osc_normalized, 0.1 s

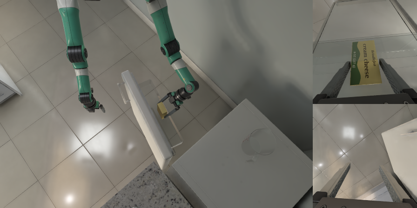R 398 -152 619, 0 0 -100, 0 100 0, 80. L 411 266 721, 33 -62 -71, 88 48 0, 80. Base. Camera 835 247 2056, -33 -1 -95, -3 100 0

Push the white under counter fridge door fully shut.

[0.000, 0.000, 0.000, 0.000, 0.000, 0.000, -1.00, -0.002, 0.002, 0.013, 0.007, 0.000, 0.000, -0.99, 0.000, 0.000, 0.000]
